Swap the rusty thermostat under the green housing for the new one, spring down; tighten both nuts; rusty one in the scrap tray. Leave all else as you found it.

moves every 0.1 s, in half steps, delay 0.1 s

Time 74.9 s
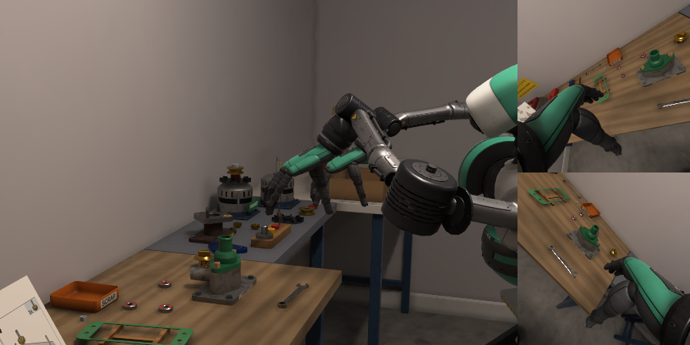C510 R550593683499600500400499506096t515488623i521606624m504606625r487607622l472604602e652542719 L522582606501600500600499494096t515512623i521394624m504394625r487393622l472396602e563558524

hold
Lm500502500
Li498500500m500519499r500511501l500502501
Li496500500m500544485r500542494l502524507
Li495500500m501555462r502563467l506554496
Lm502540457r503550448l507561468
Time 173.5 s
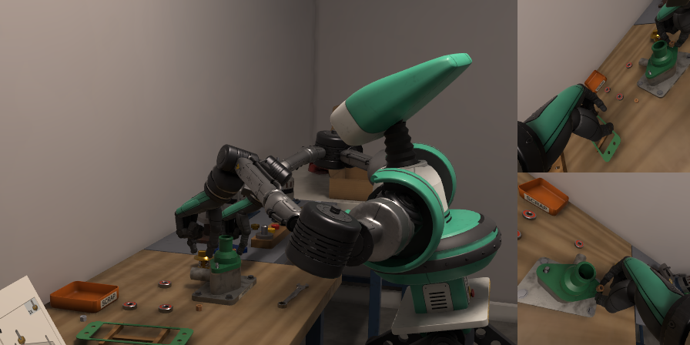C510 R486622677500600499418501557007t515531624i515563625m507543574r490541566l478539560e550570741 L472604608500600500579500439015t515474625i515432626m506457574r490460566l478461560e525573517

R500500498502590499500t500503500i501496500e451442429
R500498500502558499500e473452448
R502498500500502498500i500496500e504450483
R502498500500446498500i500499500e537458525
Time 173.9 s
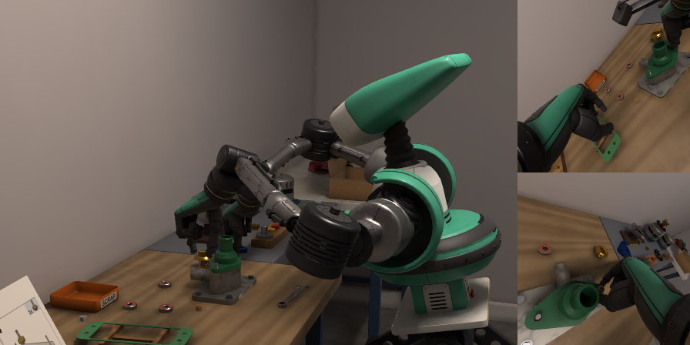C510 R485622676499600499458500591004t515533624i516560625m507543574r490541566l478539560e540562727 L472604608500600500579500439015t515474625i515432626m506457574r490460566l478461560e525573517

R504498501500412500500t500503499i500496499m500500499r500500499
R502502500500402500500t501508498i502491497m500500497r500500497l501500497e559518570
R500498498498402501500t501511497i502488496
R501498496498402501500i502488496m500500497r500500497
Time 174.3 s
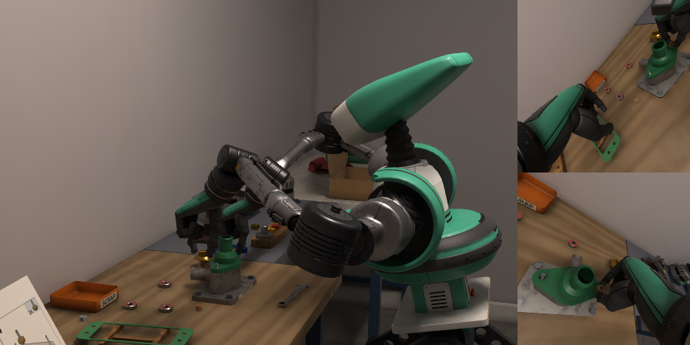C510 R486622677501600500413500550002t515535624i516560625m507543572r490541564l479539558e549558735 L472604609500600500579500439015t515474625i515432626m506457574r490460566l478461560e526573517

R501496494498402501500i502487495m500500497r500500497l501501498
R502498492498402501500t501509497m500500497l501501498
R502498490496402501500m500500497r500500497l501501498
R502496492496406501500i502488496l500500498
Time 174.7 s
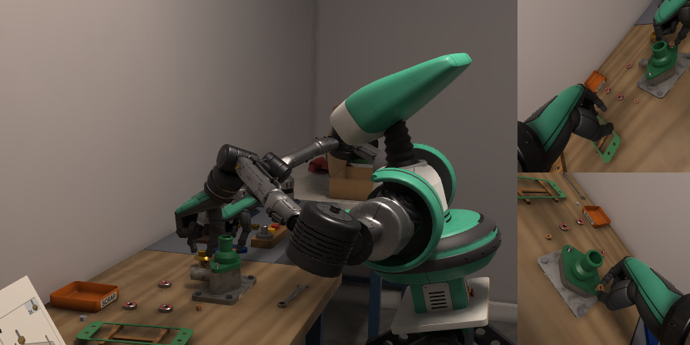C510 R485622677501600501402501482000t513538623i516560625m507544569r490540561l479540555e562564747 L472604609500600500579500439015t515474625i515432626m506457574r490460566l478461560e525573517

R504496493495424503500t503504499i501494498r500500499l500500499e518518512
R504496491498450501500t502500500i500501500m500500502r500500501l500500501e502526507
R506496491500474500500t502499500m500500502e494562507
R505500497500520498500t502499500i500502500e495556505
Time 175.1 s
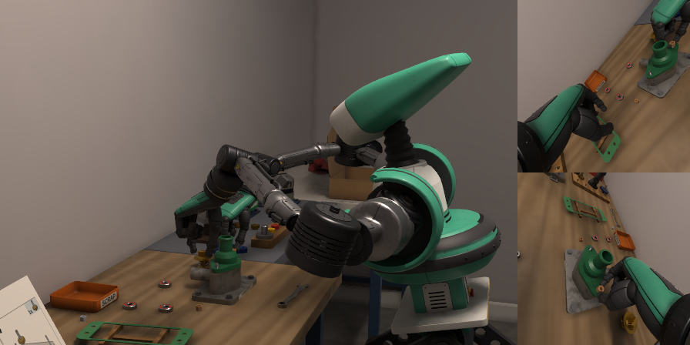C510 R485622676499600501421500438003t512535623i516561625m507544568r490540560l479540554e566569750 L472604609500600500579500439015t515474625i515432626m506457574r490460566l478461560e525573517

R501502502499568498500e492524498
R500502500500598498500
R500502500500610498500
R500500500502616499500
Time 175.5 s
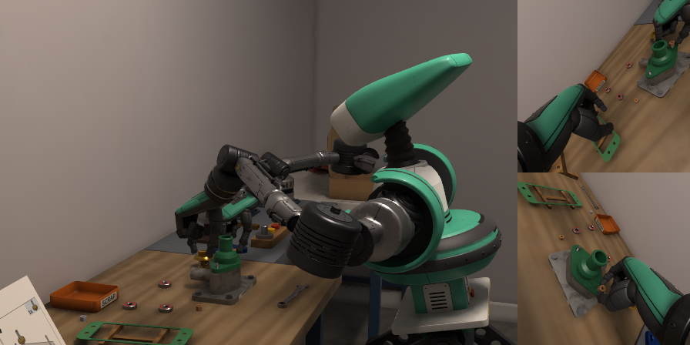C510 R486622676500600500401500484004t514535623i516563625m507544569r490540561l479540555e563576750 L472604608500600500579500439015t515474625i515432626m506457574r490460566l478461560e525573517

R500500500502616499500
R500500502502616499500
R500502500503616497500e418468421
R500502500503616495500i500499500e429434409
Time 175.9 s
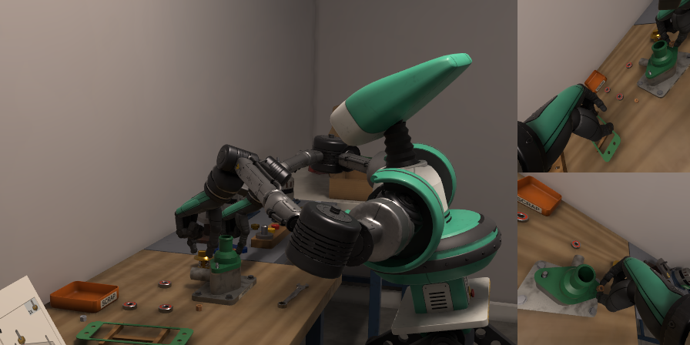C510 R486622676499600498422501562004t513534623i516563625m507544569r490540561l479540555e549573740 L472604608500600500579500439015t515474625i515432626m506457574r490460566l478461560e525573517

R500498500503616497500t502498501i500501500m500500503r500500503l500499502e445418404
R501498502505596497500t502498501i500496500m499500505r500500505l500499505e464430419
R501498502503564497500e478454445
R500498500500504498500e508450477
